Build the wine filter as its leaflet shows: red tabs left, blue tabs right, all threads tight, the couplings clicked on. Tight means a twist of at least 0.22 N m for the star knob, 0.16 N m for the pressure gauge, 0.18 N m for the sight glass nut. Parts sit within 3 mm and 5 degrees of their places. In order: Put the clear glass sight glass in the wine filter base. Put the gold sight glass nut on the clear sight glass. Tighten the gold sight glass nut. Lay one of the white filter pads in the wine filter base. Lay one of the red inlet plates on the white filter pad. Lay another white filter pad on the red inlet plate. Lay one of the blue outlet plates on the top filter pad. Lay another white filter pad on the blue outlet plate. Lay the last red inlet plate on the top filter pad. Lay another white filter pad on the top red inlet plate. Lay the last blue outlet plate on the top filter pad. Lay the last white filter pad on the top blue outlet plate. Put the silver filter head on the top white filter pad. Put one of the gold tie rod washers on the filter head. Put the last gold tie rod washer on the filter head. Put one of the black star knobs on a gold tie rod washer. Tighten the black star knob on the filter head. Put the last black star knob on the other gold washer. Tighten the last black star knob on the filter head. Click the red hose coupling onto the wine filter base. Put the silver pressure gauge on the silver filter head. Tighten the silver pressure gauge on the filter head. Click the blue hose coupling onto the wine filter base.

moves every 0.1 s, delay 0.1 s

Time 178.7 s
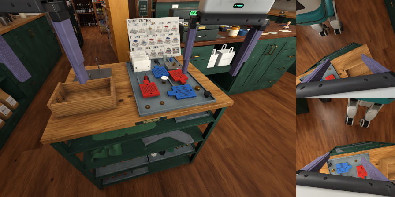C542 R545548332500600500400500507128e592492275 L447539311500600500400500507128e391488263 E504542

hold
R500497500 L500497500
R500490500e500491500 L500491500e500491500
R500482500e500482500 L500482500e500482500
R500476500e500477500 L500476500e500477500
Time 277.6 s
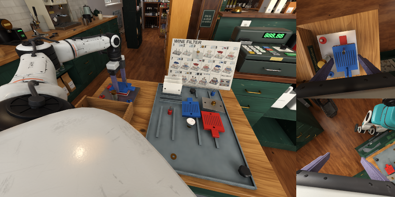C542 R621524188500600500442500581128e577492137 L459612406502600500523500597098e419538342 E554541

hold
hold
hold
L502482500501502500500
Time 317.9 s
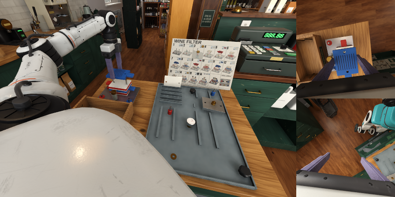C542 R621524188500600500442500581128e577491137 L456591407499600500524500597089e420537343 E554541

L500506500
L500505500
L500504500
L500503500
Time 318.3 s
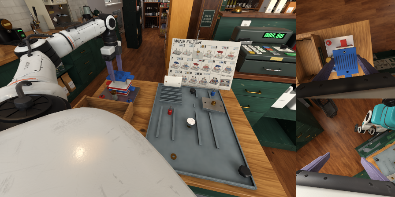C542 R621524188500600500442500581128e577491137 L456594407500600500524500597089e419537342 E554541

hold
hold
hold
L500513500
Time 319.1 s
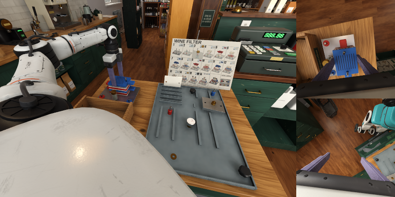C542 R621524188500600500442500581128e577491137 L456603407500600500524500597089e419538342 E554541

L500502500
hold
hold
hold
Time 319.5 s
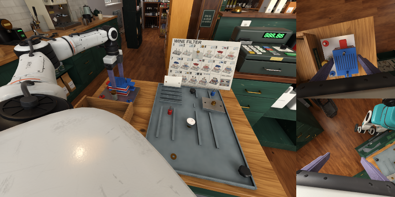C542 R621524188500600500442500581128e577491137 L456605407500600500524500597098e419538342 E554541

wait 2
L500483500
L503466500500501500500
L515462501504508500500
L530468502508515499530
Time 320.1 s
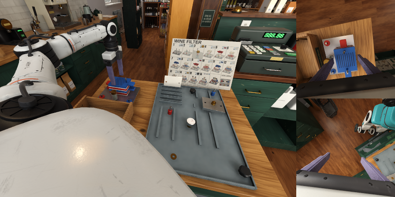C542 R621524188500600500442500581128e577491137 L456597407500600500525500597098e419538342 E554541

L544479503512523500500
L553491504514528501500
L558500504516530502500
L560505504517530504500
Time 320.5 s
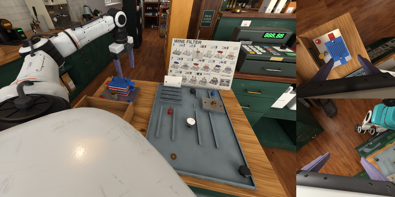C541 R621524188500600500442500581128e577491137 L474588408503599516554485583102e422538344 E554541

L559509504517529505500e516504510
L558513504517529506500e519504510
L557516504518528508500e523506510
L556519503518526510500e526509510
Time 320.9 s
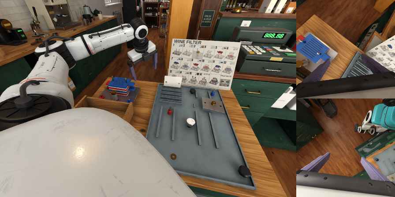C541 R621525188500600500442500581128e577492137 L499592410508592539585474545128e429540348 E554541

L555521503517525511500
L553521504517523511500
L548521503516520511500
L542520502515517511500
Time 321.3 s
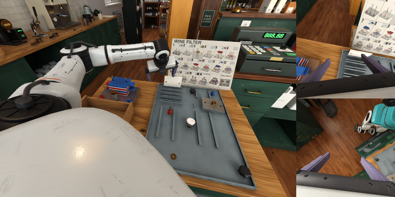C541 R621524188500600500442500581128e577492137 L524600411512581558598483504128e443545352 E554541

L532515502512513509500
L522511502508509507500
L512505501504505503500
hold
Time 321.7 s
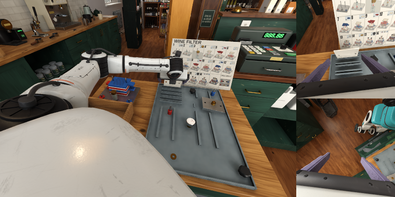C542 R621524188500600500442500581128e577491137 L538607412514572568598499481128e455550353 E554541

hold
hold
hold
L501507508
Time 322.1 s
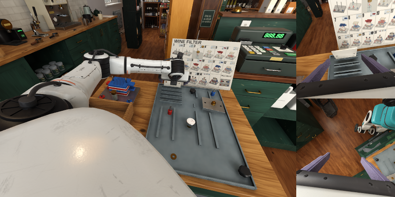C541 R621524188500600500442500581128e577491137 L539607412515571569598499480128e456550353 E554541

L502514515501499501500
L503516515
L503513512500500500500
L501508509
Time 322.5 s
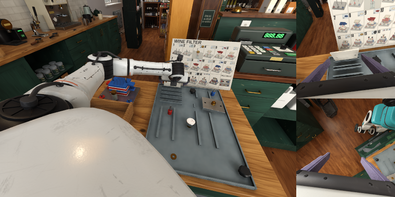C542 R621524188500600500442500581128e577492137 L540612417513571570598500481128e459552353 E554541

L501505505500500500460
L501503502500500500460
L500501501500500500460
L499500500500500500460
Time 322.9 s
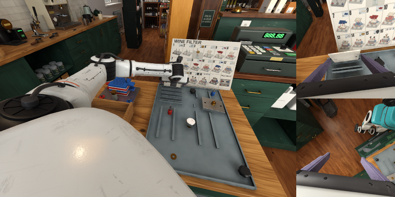C542 R621524188500600500442500581128e577492137 L541615419514571569598500481114e461553353 E554541

L500500500500500500490
L500500500500500500490
L500500500500500500490
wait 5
L499483500500499499500
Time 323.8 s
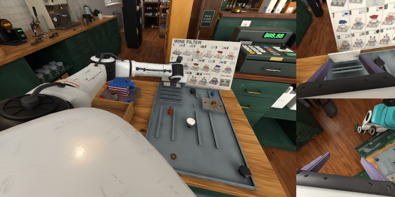C541 R621524188500600500442500581128e577492137 L541615419514571569598500481109e460553353 E554541

L495466499500496496500
L483465497497487486500
L470475496495478477500
L464484496494473473500
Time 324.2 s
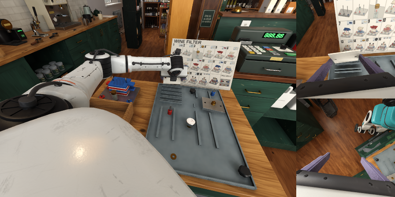C541 R621525188500600500442500581128e577492137 L537604419514570570599490490109e455550353 E554541

L463490495494472473500
L463492494494471473500
L463493494494471472500
L463494495494472472500
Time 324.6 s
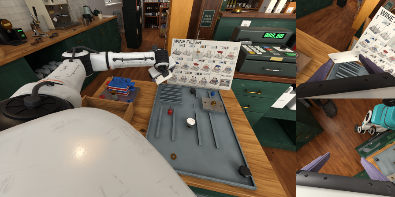C542 R621524188500600500442500581128e577492137 L521598417514570570582452531109e439547351 E554541

L463493495494472472500
L464493495493472472500
L464493495493472472500
L463493495493471472500
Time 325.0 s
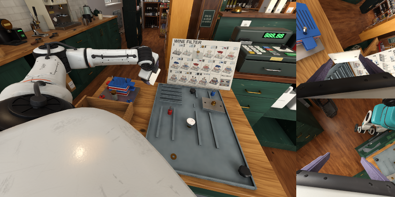C542 R621524188500600500442500581128e577492137 L505595414515570569536431563109e424541345 E554541

L463493494493471472500
L463494494494472472500e471486477
L463493495494472472500
L463493495493472472500
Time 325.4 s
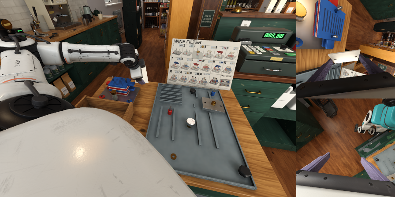C541 R621524188500600500442500581128e577491137 L489592412515570569476435572109e411534336 E554541

L463493494493472472500
L464493495494471472500
L464494495493472473500e479498472
L466496495493474475500
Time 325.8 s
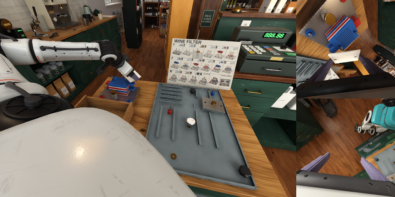C541 R621524188500600500442500581128e577491137 L473589410516570569425463555109e400529323 E554541

L471498496495478478500
L479504497497484484500
L486508498497489490500
L493506499498495495500
